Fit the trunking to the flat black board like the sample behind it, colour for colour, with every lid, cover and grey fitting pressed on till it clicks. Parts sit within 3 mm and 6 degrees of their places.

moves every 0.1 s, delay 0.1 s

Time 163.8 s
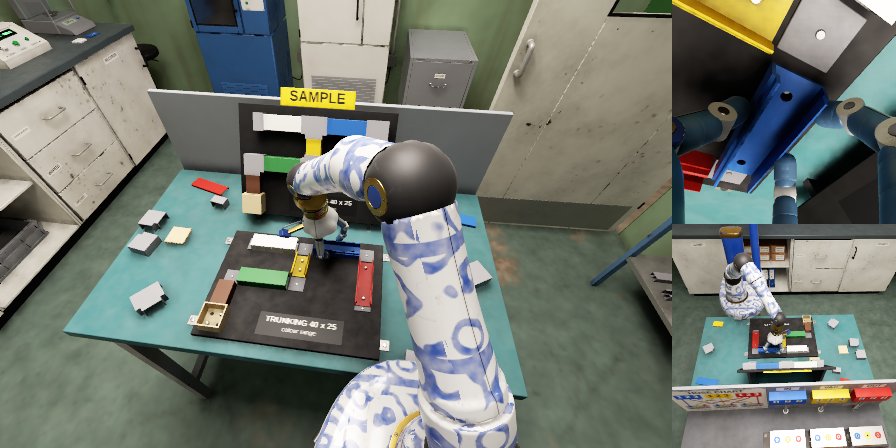C549 R495665372515598510515487598048t500466647i526517646m474516646e521556310

R500508500
R500509500
R501510500
hold
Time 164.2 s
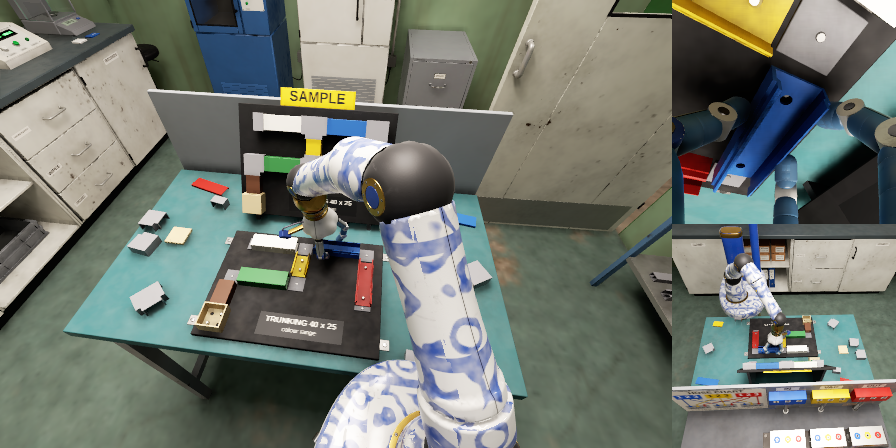C549 R495666373516598510515487598048t500466646i525517646m474517646e520556310

Rm499494500
hold
hold
R500503499
R500499499
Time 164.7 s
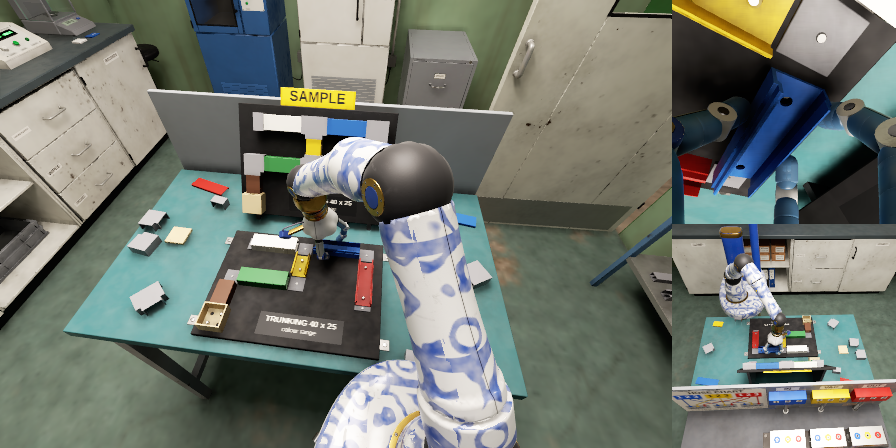C549 R495666373516598510515487598048t500466646i525517646m474518645e520556311

R501496499
R501493499
R500494500
hold
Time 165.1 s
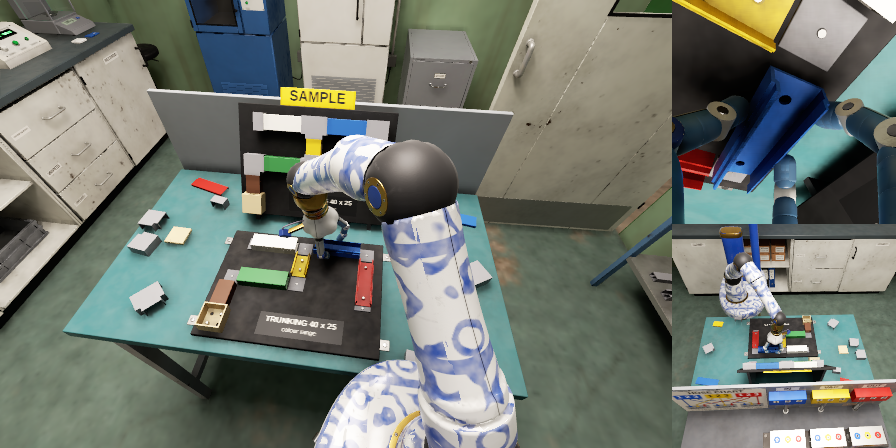C549 R496664372516598510515487598049t500465647i525517646m473517646e521555309

hold
hold
R499502499504501497500
R498504499507501495500
R498502500506500496500
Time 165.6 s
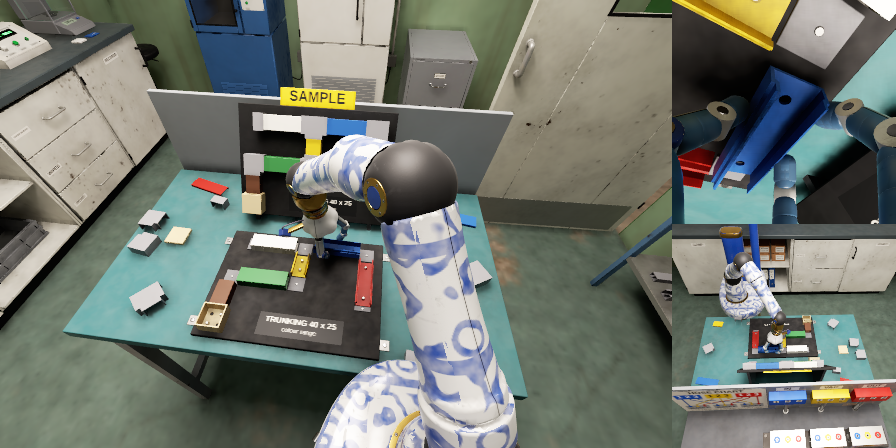C549 R495664372517598512516485598049t500465647i525517646m473517646e520555308

hold
hold
hold
R499501499
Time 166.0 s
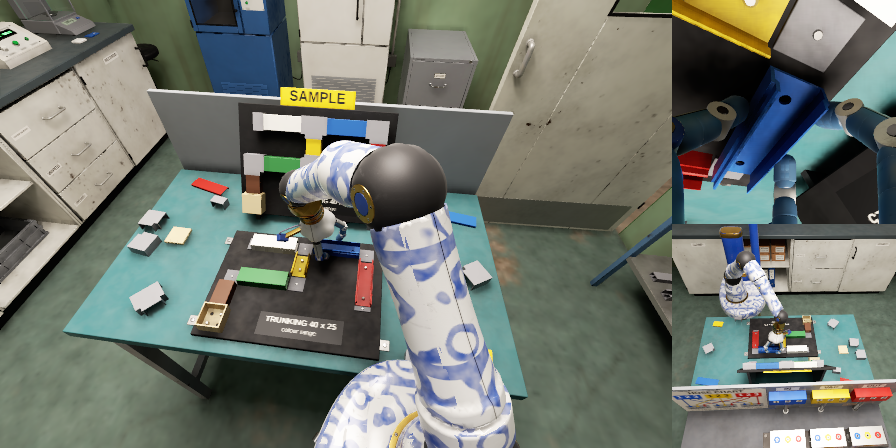C549 R495665372521596517515480597049t500465647i525517646m473516646e517555307

R498501499
R499503500
R500504500
R500505500
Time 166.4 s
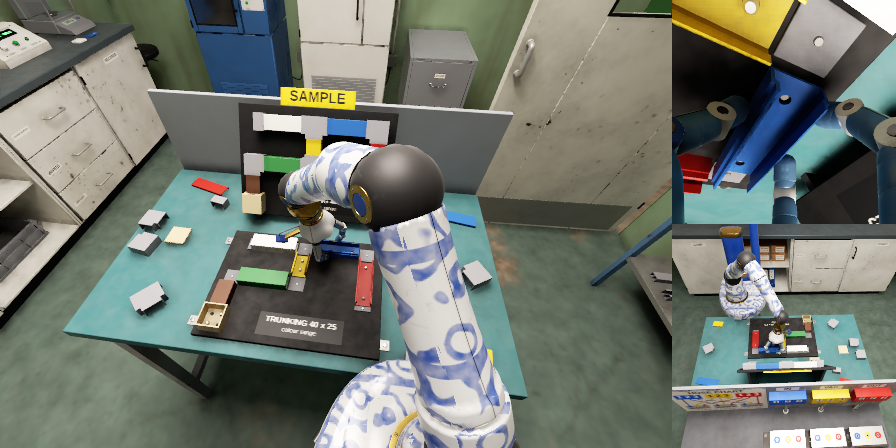C549 R495666372521596517515480597049t500465647i525517646m473516646e517555307

R500505500
R500503500
hold
hold
Rt500504499i500497499m501497499
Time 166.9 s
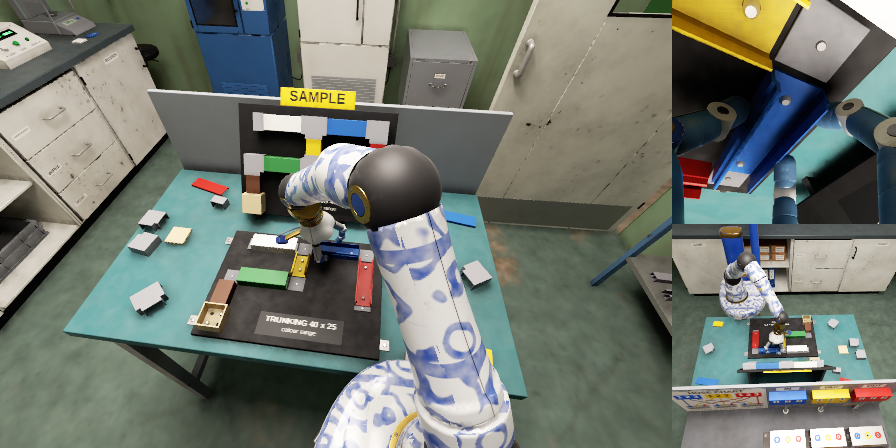C549 R495667372520596516515480597048t500465646i525517646m473517646e516556308

R500502500t500499500i500499500m501500500
Ri501500500m499500500
R500501500t500498500i502501500m498500500
Rt500497500m497500500
Rt500496500i503501500m496501500
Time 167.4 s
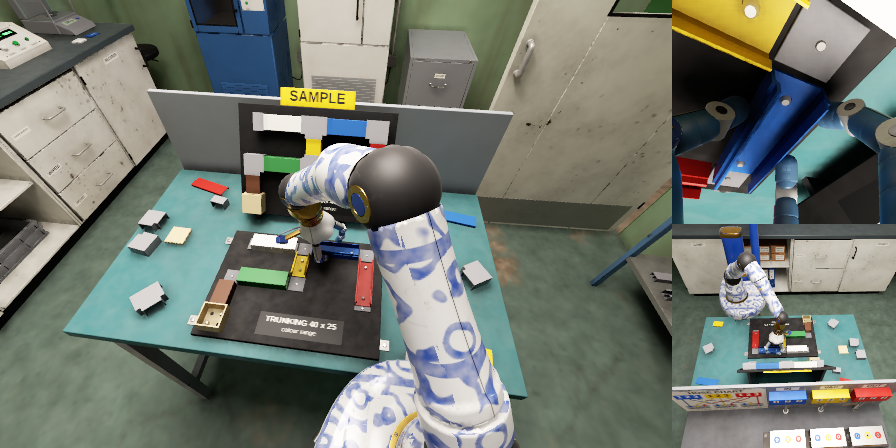C549 R495667372520596517515480597050t500464646i526518646m473518646e516556308

Rt500493500i508503500m492503500
Rt500492501
Rt500492501i506501500m496501500
Rt500493502i503500501
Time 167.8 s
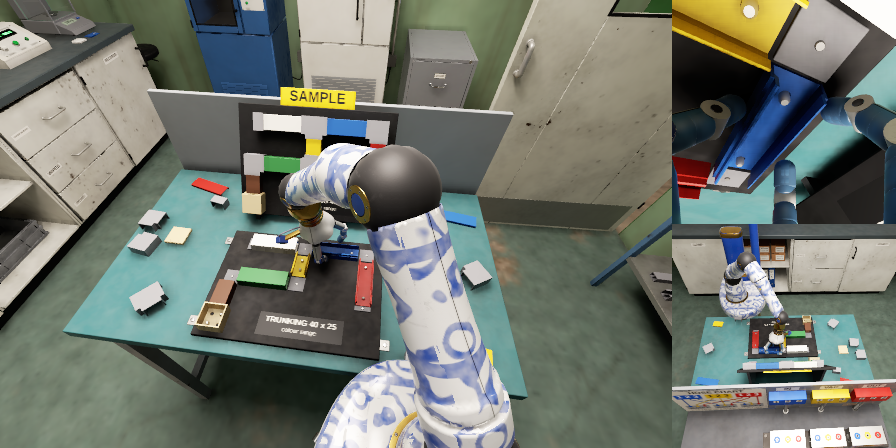C549 R495667372521596517515480597061t500461645i532520646m466520646e516556308

Rt500493502
Rt500493502
R500500499t500492501
R500499499t500492501
R501494500
